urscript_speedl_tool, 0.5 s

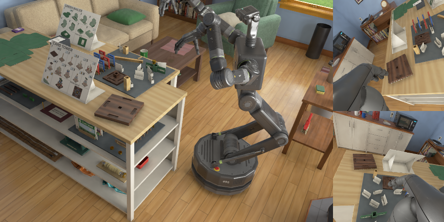R 68 740 2092, 16 95 -27, -86 0 -52, 96, tips 15 -12 123, 23 106 124, 6 106 125, -10 40 66, -21 39 60. L 167 747 1535, 0 100 0, 99 0 -12, 96, tips 15 12 123, 21 -106 124, 4 -106 125, -13 -107 122, -28 -104 102. Base. Camera 1183, 4 60 80, 100 -7 0

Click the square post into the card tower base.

speedl(in_tool([-0.001, 0.001, 0.000, 0.00, 0.00, 0.00]), a=5) # right
rq_move(0) # right
set_thumb([0.000, 0.000, 0.000]) # right
set_index([0.000, 0.000, 0.000]) # right
set_middle([0.000, 0.000, 0.000]) # right
set_ring([0.000, 0.000, 0.000]) # right
set_little([0.000, 0.000, 0.000]) # right
speedl(in_tool([0.000, -0.001, 0.000, 0.00, 0.00, 0.00]), a=5) # left
rq_move(0) # left
set_thumb([0.000, 0.000, 0.000]) # left
set_index([0.000, 0.000, 0.000]) # left
set_middle([0.000, 0.000, 0.000]) # left
set_ring([0.000, 0.000, 0.000]) # left
set_little([0.000, 0.000, 0.000]) # left
set_base([0.041, -0.311, 0.441])
